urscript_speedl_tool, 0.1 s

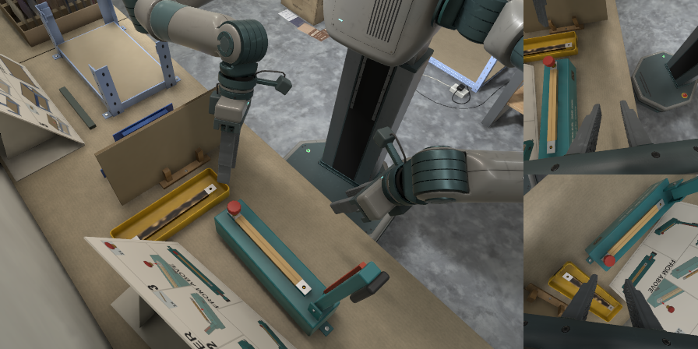R -60 661 474, -13 92 -37, -14 -39 -91, 50. L 182 690 418, -31 88 36, 76 0 65, 36. Base. Camera 862, 1 82 57, 100 -2 0

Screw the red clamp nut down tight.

speedl(in_tool([-0.005, -0.001, -0.020, 0.00, 0.00, 0.00]), a=5) # right
rq_move(156) # right
speedl(in_tool([0.000, 0.000, 0.000, 0.00, 0.00, 0.00]), a=5) # left
rq_move(183) # left
set_base([0.000, 0.000, 0.00])
